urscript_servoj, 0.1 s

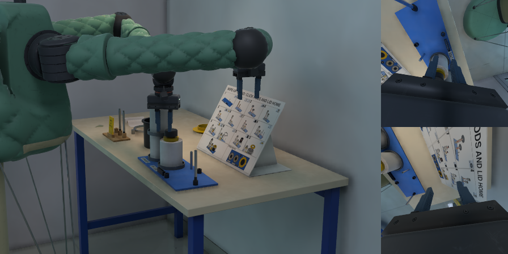R joints 98 52 -98 101 -86 87 -23, 801 -300 283, 0 0 -100, 95 -32 0, 58. L joints 96 9 -103 119 88 -76 -29, 497 -184 184, 1 0 -100, -66 75 -1, 30. Torso joints 683. Base. Camera -719 -1828 697, 61 75 -24, 78 -63 0
servoj([1.7143, 0.9040, -1.7121, 1.7597, -1.5005, 1.5220, -0.3962]) # right
rq_move(120) # right
servoj([1.6669, 0.1557, -1.8046, 2.0698, 1.5324, -1.3333, -0.5133]) # left
rq_move(186) # left
set_torso([0.683])
set_base([0.000, 0.000, 0.0000])

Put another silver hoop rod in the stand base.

servoj([1.7134, 0.9035, -1.7127, 1.7591, -1.5006, 1.5217, -0.3968]) # right
servoj([1.6690, 0.2646, -1.8199, 2.1625, 1.5154, -1.3358, -0.5286]) # left
set_base([0.000, 0.000, 0.0007])
